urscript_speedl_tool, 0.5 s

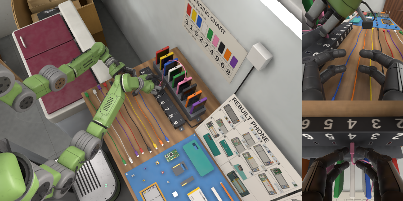R 27 1099 595, 65 68 34, -49 3 87, 13, tips 19 -14 147, 18 15 147, -18 15 147, -18 -15 146. L -122 1125 604, 67 27 -69, -71 0 -70, 24, tips 18 20 131, 18 -20 130, -18 -20 131, -18 20 131. Base. Camera 1172, -1 91 42, 100 2 0

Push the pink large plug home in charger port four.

speedl(in_tool([0.000, 0.000, 0.000, 0.00, 0.00, 0.00]), a=5) # right
rq_move(244) # right
set_thumb([0.000, -0.002, 0.000]) # right
set_index([0.000, -0.003, -0.001]) # right
set_middle([0.000, -0.012, -0.001]) # right
set_ring([0.000, 0.012, 0.000]) # right
speedl(in_tool([0.000, 0.000, 0.000, 0.00, 0.00, 0.00]), a=5) # left
rq_move(207) # left
set_thumb([0.000, 0.000, 0.000]) # left
set_index([0.000, 0.000, 0.000]) # left
set_middle([0.000, 0.000, 0.000]) # left
set_ring([0.000, 0.000, 0.000]) # left
set_base([0.000, 0.000, 0.000])
